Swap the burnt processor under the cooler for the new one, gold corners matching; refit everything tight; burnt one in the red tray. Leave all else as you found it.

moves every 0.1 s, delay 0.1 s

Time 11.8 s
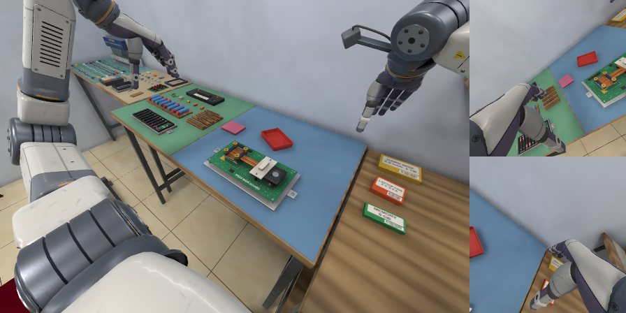C542 R584553348500600500563500577096t515488623i521606624m504606625r487607622l472604602e604524256 L449536370500600500436500423096t515512623i521394624m504394625r487393622l472396602e397556326 E540542

hold
R501500499
R502500497500501500500
R503500493
R505500490500502500500
R508500485500503500500
R510500481500505500500
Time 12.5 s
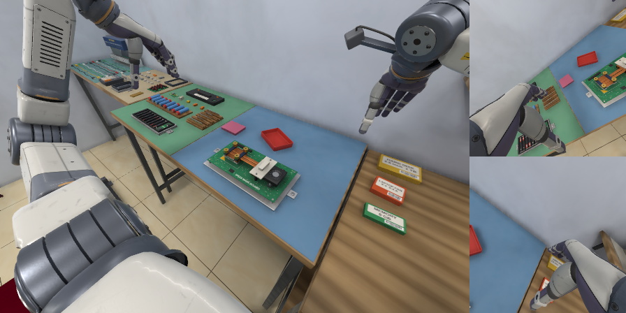C542 R585553346500600500564500577096t515488623i521606624m504606625r487607622l472604602e606524254 L449536370500600500436500423096t515512623i521394624m504394625r487393622l472396602e397556326 E540542

R512500476500505500500
R514500473500506500500
R516499469500507500500
R518500466499508500500
R520500462499508500500
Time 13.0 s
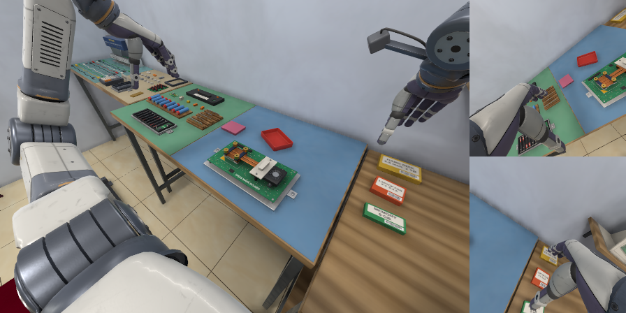C542 R591553334500600501571499570096t515488623i521606624m504606625r487607622l472604602e613523245 L449536370500600500436500423096t515512623i521394624m504394625r487393622l472396602e397556326 E540542

R521500459499509500500
R522500456500509500500
R523500454500510500500
R525500452500510500500
R526499450499511500500
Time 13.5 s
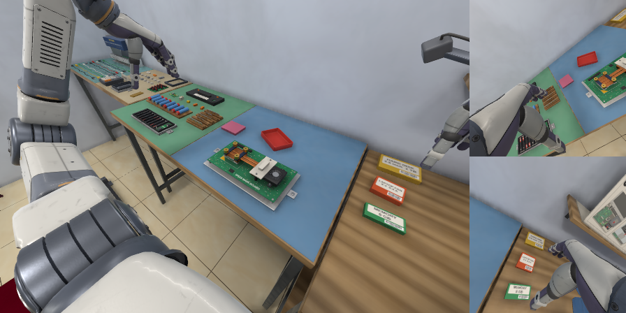C542 R602553314500600501581499558096t515488623i521606624m504606625r487607622l472604602e623524228 L449536370500600500436500423096t515512623i521394624m504394625r487393622l472396602e397556326 E540542

R526500449499511501500e510496452
R527500448499511501500e508495449
R527499447500511500500e506499448
R527500448500512500500e503500449
R527500448499512500500e500502450
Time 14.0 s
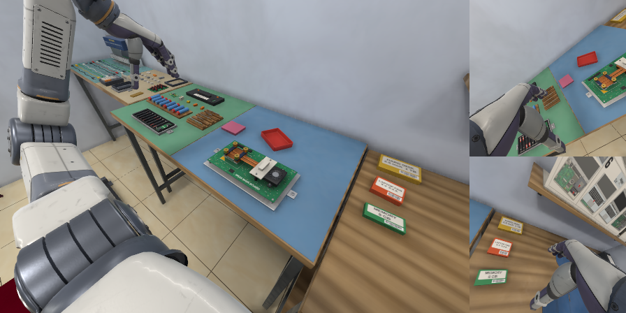C542 R615553289500600501591500542096t515488623i521606624m504606625r487607622l472604602e628524205 L449536370500600500436500423096t515512623i521394624m504394625r487393622l472396602e397556326 E540542

R526500449499511500500
R525500450499511500500
R526500451500511500500
R525500453499510500500
R523500455499510500500
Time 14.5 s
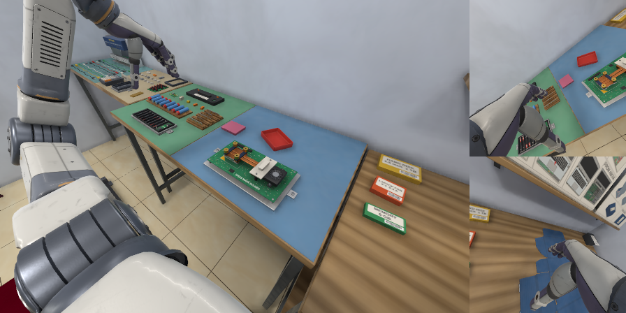C542 R628553263500600501597500523096t515488623i521606624m504606625r487607622l472604602e628529181 L449536370500600500436500423096t515512623i521394624m504394625r487393622l472396602e397556326 E540542

R521500458499509500500
R520499461500509500500
R519500464500508499500
R517500467500507499500
R515500471499506500500
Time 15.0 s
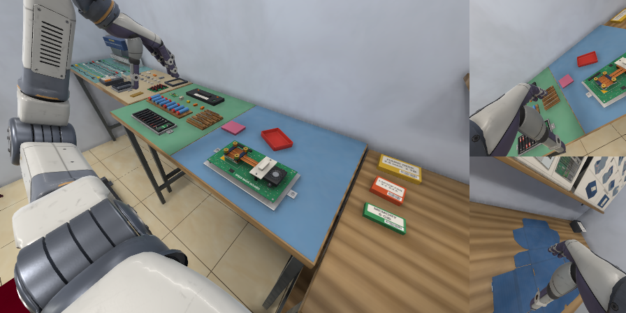C542 R639553243500600501600500508096t515488623i521606624m504606625r487607622l472604602e625538165 L449536370500600500436500423096t515512623i521394624m504394625r487393622l472396602e397556326 E540542

R513500475499505500500
R511500480500505500500
R508500484500504500500e494504487
R506500488500503500500
R504500492
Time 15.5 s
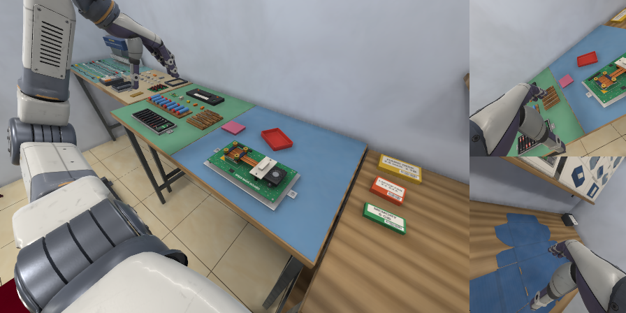C542 R645553231500600500600500499096t515488623i521606624m504606625r487607622l472604602e622543157 L449536370500600500436500423096t515512623i521394624m504394625r487393622l472396602e397556326 E540542

R503500496
hold
R500500500
hold
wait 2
R500497500e499495500 L500496500e500496500
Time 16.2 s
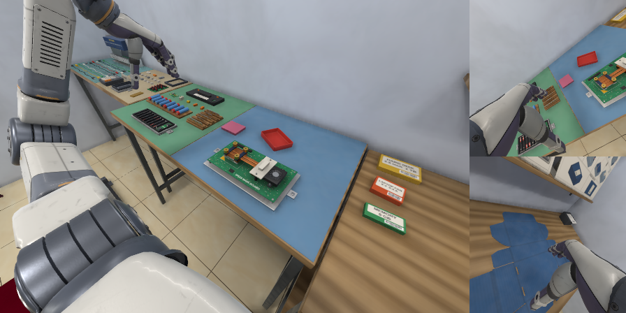C542 R646553229500600500600500498096t515488623i521606624m504606625r487607622l472604602e621543156 L449536370500600500436500423096t515512623i521394624m504394625r487393622l472396602e397556326 E540542

R500491500e499489500 L500491500e500491500
R500484500e500483500 L500484500e500484500
R500478500e501479501 L500479500e500479500
R500474500e501475501 L500474500e500474500
R500470500e500472502 L500470500e500470500
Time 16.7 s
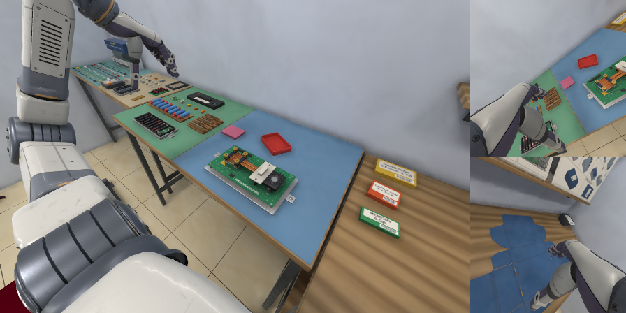C542 R646552229500600500600500498096t515488623i521606624m504606625r487607622l472604602e621544156 L449536370500600500436500423096t515512623i521394624m504394625r487393622l472396602e397557326 E540542

R500475500e500476501 L500475500e500475500
R500476500e500478501 L500477500e500477500
R500481500e500480500 L500481500e500481500
R500479500e500478500 L500479500e500479500
R500477500e500477500 L500477500e500477500
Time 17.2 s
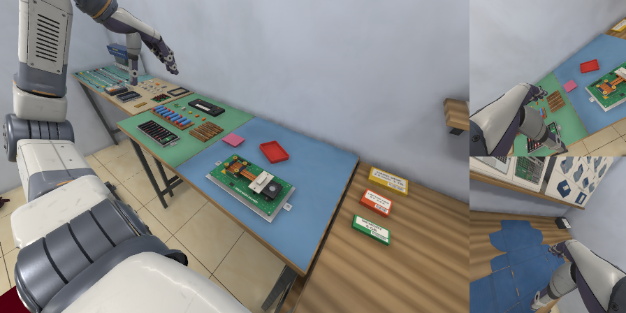C542 R646551229500600500600500498096t515488623i521606624m504606625r487607622l472604602e621543156 L449534370500600500436500423096t515512623i521394624m504394625r487393622l472396602e397555326 E540542

R500477500e500477500 L500477500e500477500
R500477500e500477500 L500477500e500477500
R500479500e500477500 L500478500e500478500
R500476500e500476500 L500477500e500477500
R500475500e500475500 L500475500e500476500
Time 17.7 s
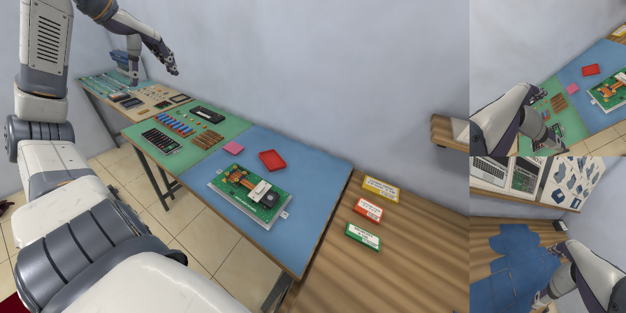C542 R646551229500600500600500498096t515488623i521606624m504606625r487607622l472604602e621543156 L449535370500600500436500423096t515512623i521394624m504394625r487393622l472396602e397555326 E540542

R500474500e500475500 L500475500e500475500
R500477500e500476500 L500476500e500477500
R500478500e500477500 L500478500e500478500
R500481500e499478499 L500481500e500481500
R500486500e499483498 L500487500e500486500
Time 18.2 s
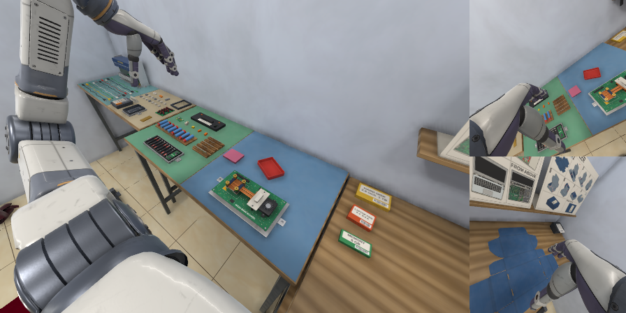C542 R646551229500600500600500498096t515488623i521606624m504606625r487607622l472604602e621543156 L449535370500600500436500423096t515512623i521394624m504394625r487393622l472396602e397556326 E540542

L500493500
R500498500
hold
hold
hold
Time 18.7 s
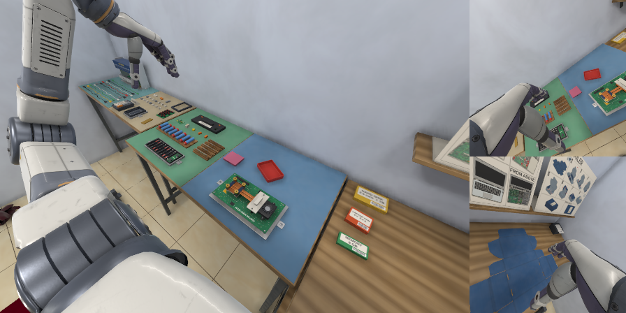C542 R646552229500600500600500498096t515488623i521606624m504606625r487607622l472604602e621542155 L449536370500600500436500423096t515512623i521394624m504394625r487393622l472396602e397555326 E540542

hold
B500503505
B500508518
B500516535
B501523550
B502529562
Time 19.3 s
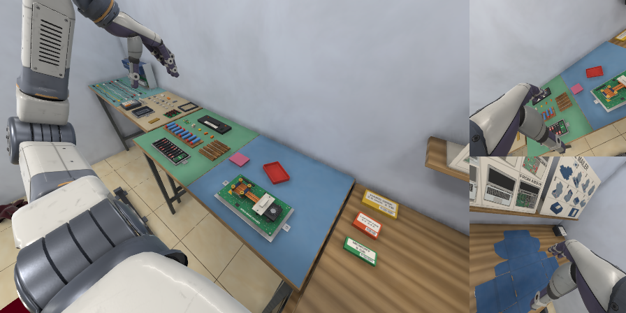C542 R646553229500600500600500498096t515488623i521606624m504606625r487607622l472604602e620542156 L449535370500600500436500423096t515512623i521394624m504394625r487393622l472396602e396555327 E540542

B503532569
B505532572
B507531571
B507528566
B507523555
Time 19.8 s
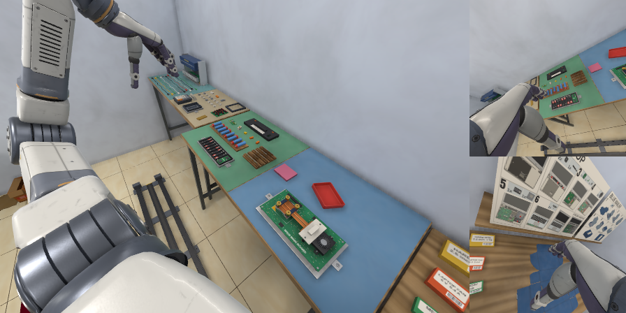C542 R646552229500600500600500498096t515488623i521606624m504606625r487607622l472604602e621542156 L449536370500600500436500423096t515512623i521394624m504394625r487393622l472396602e398555326 E540542

B506516542
B504509525
hold
hold
hold
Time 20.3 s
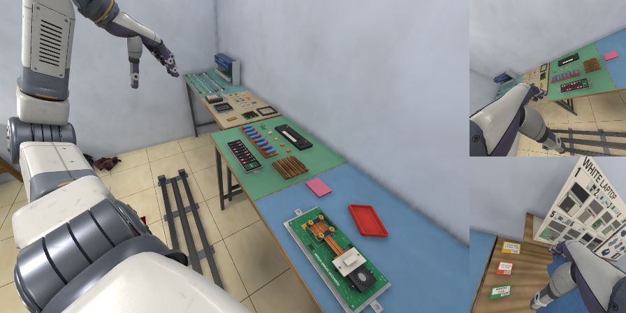C542 R646552229500600500600500498096t515488623i521606624m504606625r487607622l472604602e622542155 L449536370501600500436500423096t515512623i521394624m504394625r487393622l472396602e398555325 E540542

hold
hold
hold
hold
hold
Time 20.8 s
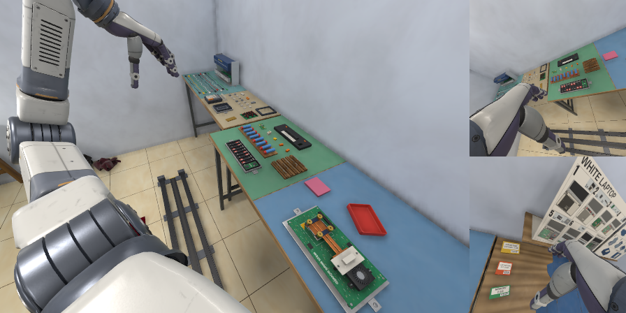C542 R646552229500600500600500498096t515488623i521606624m504606625r487607622l472604602e621542155 L449536370500600500436500423096t515512623i521394624m504394625r487393622l472396602e398555326 E540542

hold
hold
hold
E488503
E463510
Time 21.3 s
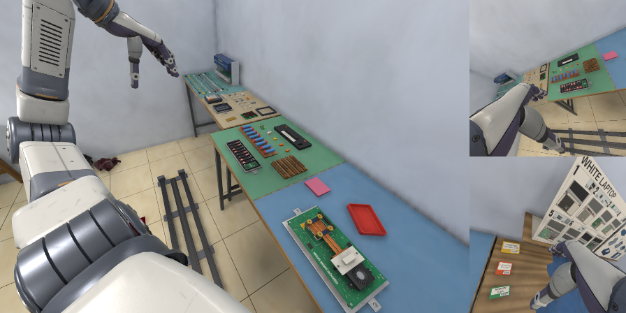C542 R646552229500600500600500498096t515488623i521606624m504606625r487607622l472604602e621542156 L449536370500600500436500423096t515512623i521394624m504394625r487393622l472396602e397555326 E540542

E428520
E397529
E377534
E374535
E390530
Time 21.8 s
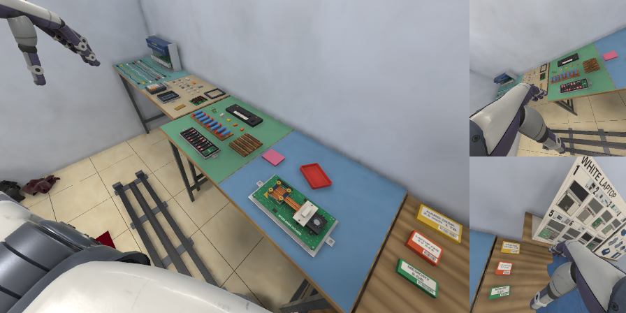C548 R637550282500600500594500534096t515488623i521606624m504606625r487607622l472604602e640540204 L403534343500600500468500405096t515512623i521394624m504394625r487393622l472396602e370553283 E519548

E421521
hold
hold
hold
hold
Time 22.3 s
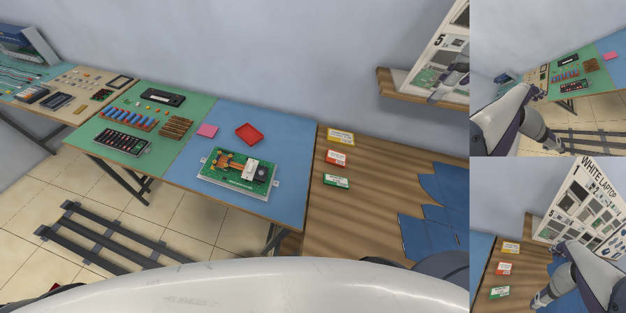C554 R606548333500600500573500568096t515488623i521606624m504606625r487607622l472604602e640538263 L367532297500600500508500400096t515512623i521394624m504394625r487393622l472396602e361551228 E495554

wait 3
Lm500501500
Li498500500m500515500r500508501l500501501
Li496500500m500547485r500538496l502520507
Li495500500m501554465r502562471l505552498
Lm502539454r502551451l507561471
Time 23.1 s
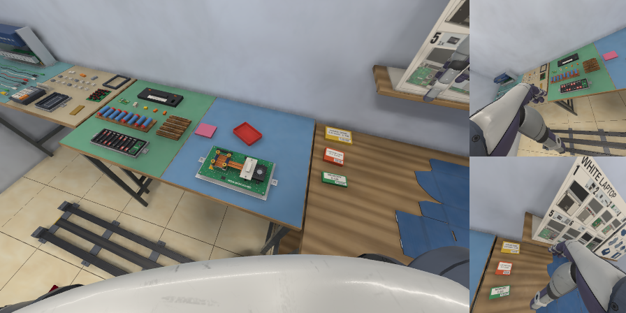C554 R606548333500600500572500569096t515488623i521606624m504606625r487607622l472604602e639538264 L366532296500600500509500400091t515512623i519394624m504417623r487409622l472402605e361551228 E495554

Li498500500m502516466r503524453l505539452
Ll502512465
Ll500499484
Ll501500497
Lr500500499l501500498
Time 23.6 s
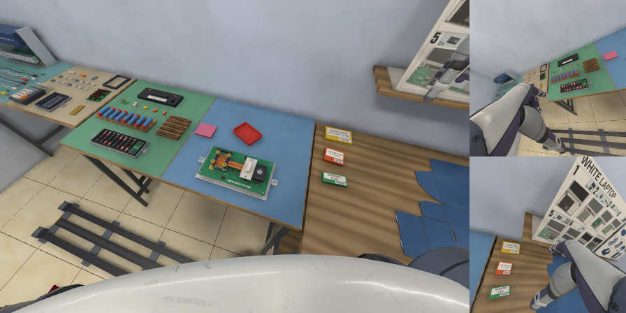C554 R606548333500600500572500569096t515488623i521606624m504606625r487607622l472604602e639538264 L366532296500600500509500400071t515512623i515395624m506457575r490460568l479462563e361551228 E495554

L500503501
L499507503
L498512506499500500500
L498516508498501500500l500499499
L498521511498501499500
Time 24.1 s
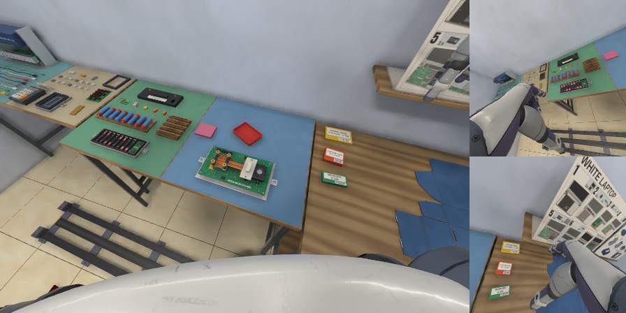C554 R606548333500600500572500569096t515488623i521606624m504606625r487607622l472604602e639538264 L366534297500600500509500400071t515512623i515394624m506457575r490460567l479462561e361553228 E495554

L499527514498502499500e501517505
L501532517498502499500e501522506
L503535520499503500500e502523508
L507539522498504500500e503525509
L511542525498506500500e505528513
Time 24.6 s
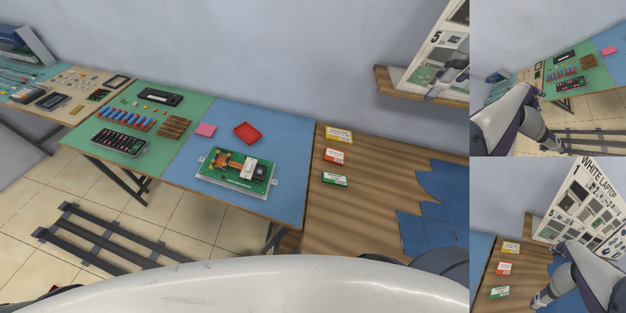C554 R606548333500600500573500569096t515488623i521606624m504606625r487607622l472604602e639538264 L366547304501600496506496400071t515512623i515394624m506457575r490460567l479461560e361560230 E495554

L517546528498508500500e506529515
L523547530499509500500e507528516
L531548532499511500500e508528518
L538546534500513501500e510529523
L545544535501515502500e512528526
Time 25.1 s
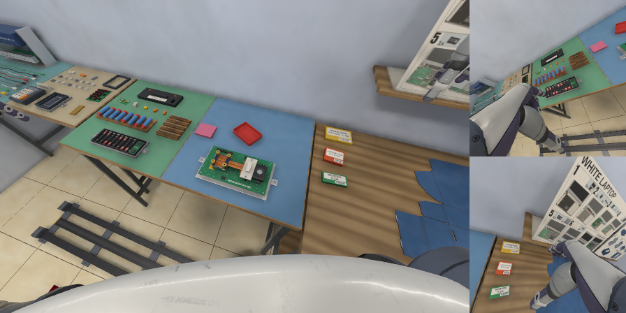C554 R606548333500600500572500569096t515488623i521606624m504606625r487607622l472604602e639538264 L375570318500600493492493401071t515512623i515394624m506457575r490460567l479461560e364574237 E495554

L553542534502517502500e514527528
L561540533502518502500e516525531
L568536531503520503500e518523533
L573530528505521503500e519519534
L577525523506522504500e520516534
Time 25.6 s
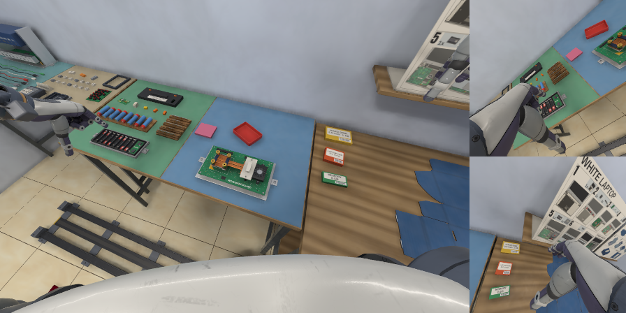C554 R606548333500600500573500569096t515488623i521606624m504606625r487607622l472604602e639538264 L402590334495600496464494407071t515512623i515394624m506457575r490460567l479461560e371587252 E495554

L580522518507523504500e520513534
L580517512508523504500e521510534
L580514507508523504500e521508533
L578511501508523504500e522504533
L574509496508523504500e521502530
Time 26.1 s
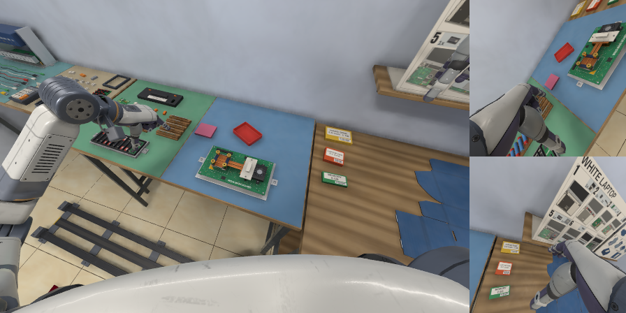C554 R606548333500600500573500569096t515488623i521606624m504606625r487607622l472604602e639538264 L441600343488599511431499427071t515512623i515394624m506457575r490460567l479461560e381592269 E495554

L569507492509522504500e520500528
L562506489509520503500e519498525
L556505486508519503500e518497523
L549504485507517503500e517496521
L543504485506516503500e514496518
